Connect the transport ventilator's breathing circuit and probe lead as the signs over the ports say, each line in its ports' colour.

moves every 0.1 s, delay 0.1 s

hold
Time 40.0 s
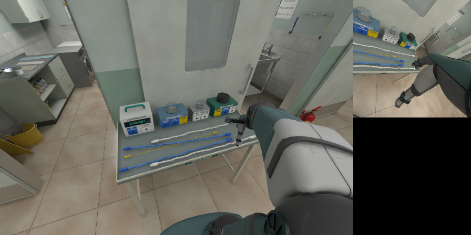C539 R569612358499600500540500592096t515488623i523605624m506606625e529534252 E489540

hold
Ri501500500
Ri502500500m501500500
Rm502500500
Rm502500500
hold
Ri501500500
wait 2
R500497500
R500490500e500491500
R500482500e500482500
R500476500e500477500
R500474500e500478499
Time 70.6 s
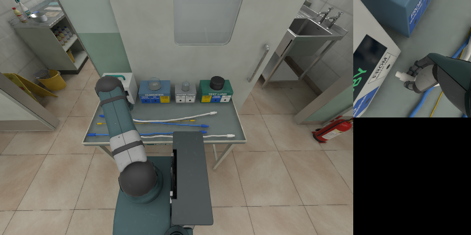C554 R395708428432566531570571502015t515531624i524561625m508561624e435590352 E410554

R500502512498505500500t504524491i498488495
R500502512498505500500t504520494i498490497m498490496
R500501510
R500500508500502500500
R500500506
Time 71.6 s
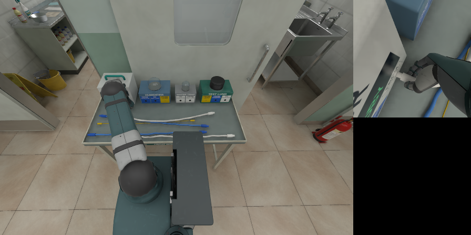C554 R395709436434568534570571494015t514531624i523561625m506561624e435598354 E410554

hold
hold
R499500496
R499500487
R500500481500499500500
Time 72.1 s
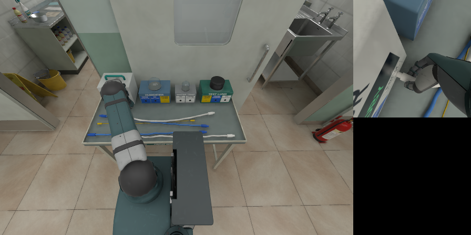C554 R394709435434567534570571494015t515531624i522561625m506561624e435597354 E410554

R501499482
R501500489500499500500
R500500496
hold
hold
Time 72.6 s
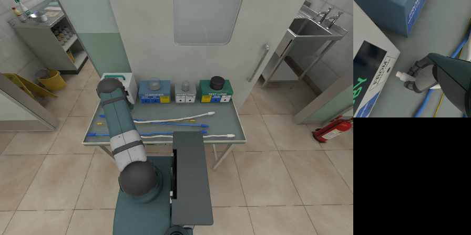C554 R395709429434567533570571495015t515531624i522561625m506561624e434592352 E410554

hold
hold
hold
R500501503501500500500
R500501506502500501500
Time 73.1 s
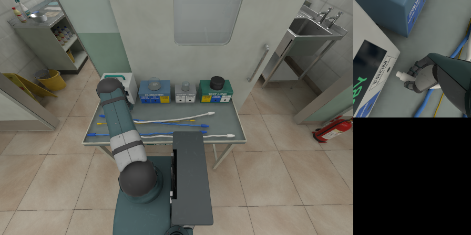C554 R395709429434567533570571495015t515531624i522561625m506561624e434592352 E410554

R500502509504500501500t505525491i499486495m500488495
R500502511504501502500t504519493i499489496m500491496
R500502510i499489496
R500500508
R500500506501500500500
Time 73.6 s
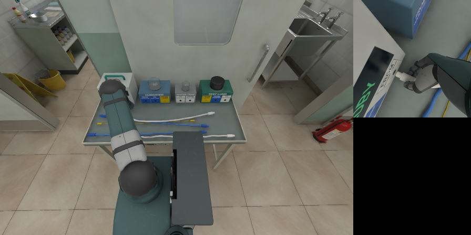C554 R394710434433564537568573498016t515530624i523561625m506561624e435595353 E410554

R500500505
R500500506500501500500t503520494
R500499506t504523492i498488495m499489495
R500499506t505526491i498487495m499488495
Rt506529489i498486495m499487495
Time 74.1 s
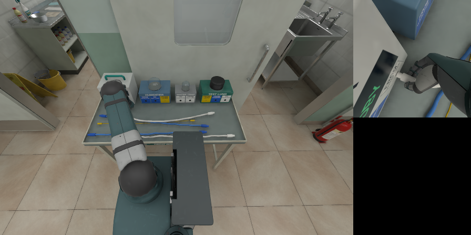C554 R394710436433564537569573498015t513530624i523560625m506561624e435597354 E410554

R500499505t507529489
hold
R500499503i498486494m500487494
R500499496
R500499487501499500500
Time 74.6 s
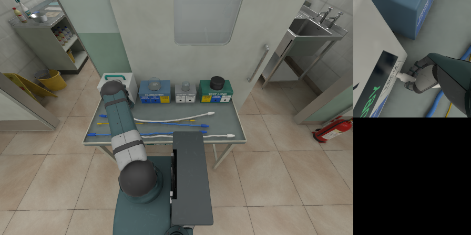C554 R394710436433564537569573498015t513530624i523560625m506561624e435597354 E410554

R501500481
R501500482500499500500
R500500489
hold
hold
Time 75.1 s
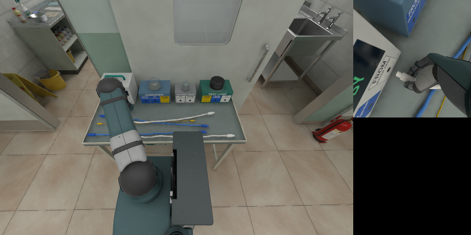C554 R395710429432564536568573500015t515530624i523561625m506560624e434591352 E410554

hold
Rt504522492i499488496m500490496
Rt504520493i499489496m500491496
Rt504523492i499488496m499490496
Rt503520493i499489496m499491496
hold
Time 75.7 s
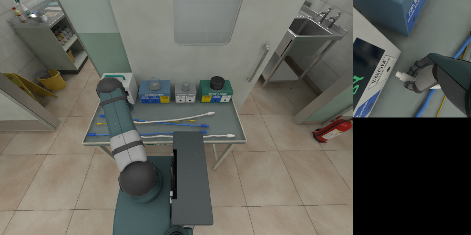C554 R395710429432564536568573499016t515530624i523561625m506561624e434591352 E410554

Ri498489496
hold
R500498503501501501500
R500497507502501501500
R501496509503501501500
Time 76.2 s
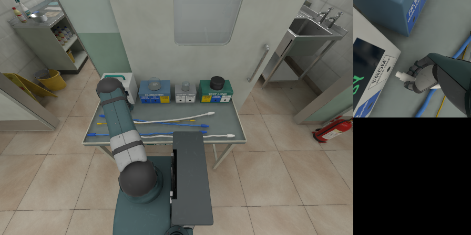C554 R394710429432563537568573500016t515530624i524561625m506561625e434591352 E410554

R501497510502502501500
R501498509502502501500
R500499508
R500499506
R500499505t504523492i498488495m499490495
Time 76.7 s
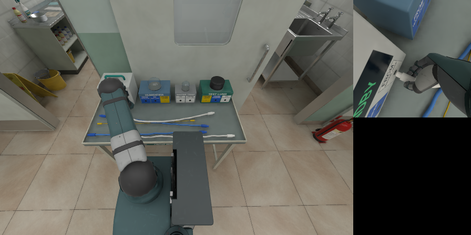C554 R395708434432561540567574501016t515530624i524561625m506561625e435593353 E410554

R501500506500501500500t504521493i498488496m500490496
R501500506t504524491i498487495m500489495
R500499505t505527490i498486495m500488495
Rt507528489i498485494m499486494
hold
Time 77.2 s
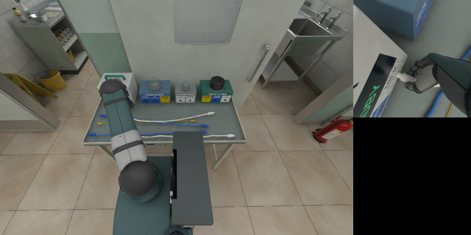C554 R395709436432561540567574500015t513531624i524560625m507561625e435594354 E410554

Ri497485494
R500498503
R500498495
R500499487501499500500
R500500481
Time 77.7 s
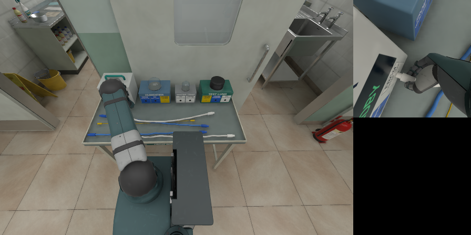C554 R395708436432561540567574500015t513531624i523560625m507561625e435593353 E410554

R500499482500499500500
R500500489
R500500496
hold
Rt506526491i498486495m498488495
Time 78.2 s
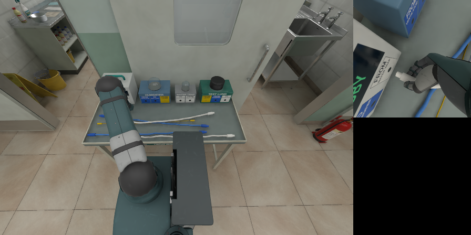C554 R395708429431561540567575501015t515530624i523560625m507561625e435589352 E410554

Rt505520494i498489496m499491496
Rm499491496
Rt504522493
Rt504525491i498487495m499489495
Rt504528489i498485494m499488494
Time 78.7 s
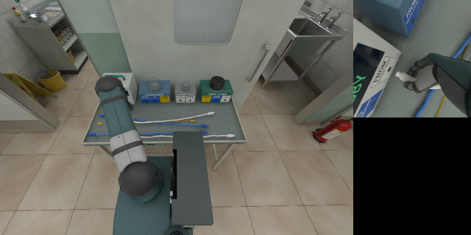C554 R395708429431561540567575501016t516530624i523561625m506560624e435589352 E410554

Rt505529488
hold
R500500500i497484494
R500502503499500499500t504525490i498486494m499489495
R500504507t504528489i498484494m499487495
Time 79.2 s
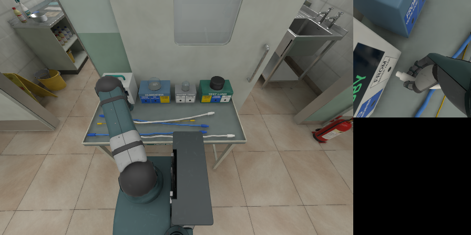C554 R395708429431561540567575501015t516531624i523561625m506560624e435589352 E410554

R500505510499500499500t503521493i498487495m500491496
R500504511t503519494i498488496
R500503510
R500501509
R500500507
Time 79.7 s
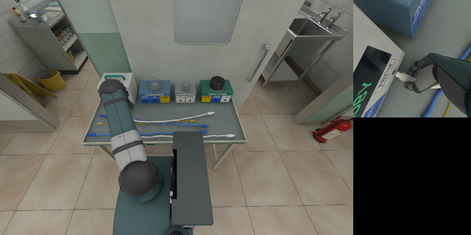C554 R395710434432562538568574501016t516530624i524560625m507560624e435594353 E410554

R501500505
R500499506
R500500506
R500499506500501500500t505522492
Rt506525491i498487495m499490496
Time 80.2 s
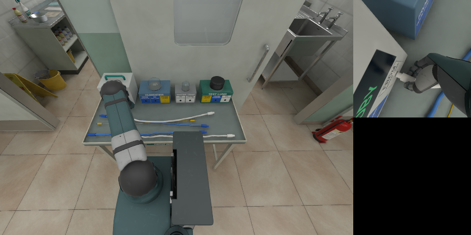C554 R395711436432563538568573500016t514530624i524560625m507560624e435597354 E410554

Rt507528489i498486494m499488495
Rt507529489
R500499503
R500499496501500500500i497486494
R500499488501499500500
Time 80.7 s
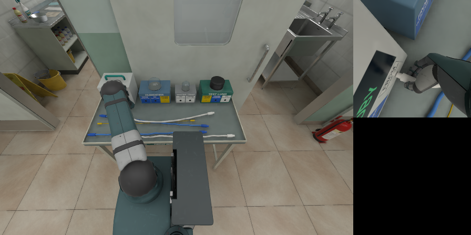C554 R395711436432563538568573500015t514530624i524560625m507560624e435597354 E410554

R500499482
R500499481500499500500
R500500488
hold
hold
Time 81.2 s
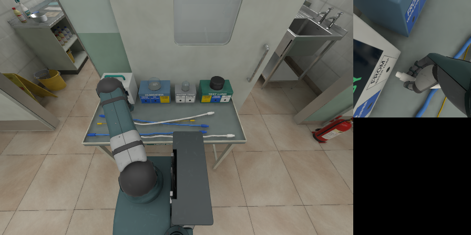C554 R395710429431562538568574501015t515530624i523560625m507560625e434591352 E410554

hold
hold
hold
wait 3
R500497503
R500495507500502500500
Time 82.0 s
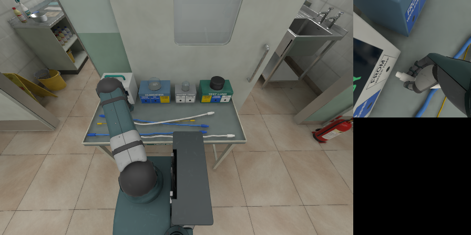C554 R395710429431562538568574501015t515530624i523560625m507560625e434591352 E410554

R500493510500503501500
R501494511500503501500t504522492i498488495m499491496
R501496510t504520494i498489496m499492497
R500498508500501500500
R500499507t504523492i498487495m499490496
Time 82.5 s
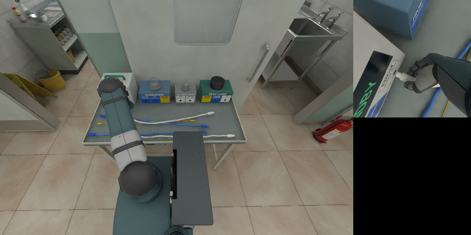C554 R395708434432562540567574499016t515530624i523561625m506560625e435592353 E410554

R500499506t505526490i498486494m499489495
R500500506500501500500t505529488i498484493m499488494
R500500506i498484494
Ri498485494
Rt507528489m500487494
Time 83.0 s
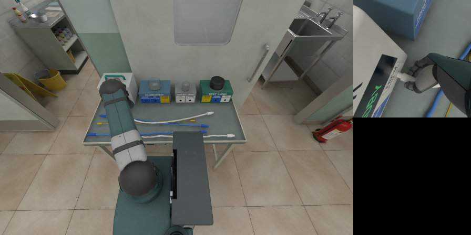C554 R395708436433562540567574498015t513531624i523560625m505561625e435594354 E410554

hold
hold
hold
R500499506
R500499507
R500498507
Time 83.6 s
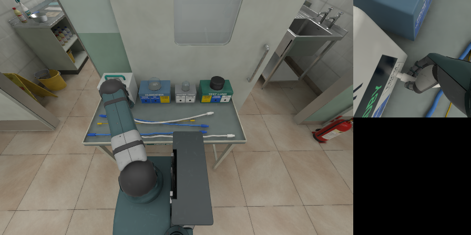C554 R395708436433562540567574498015t513531624i522561625m505561625e435595354 E410554

hold
hold
R499498501t510528489
R499498495
R500498488501499500500
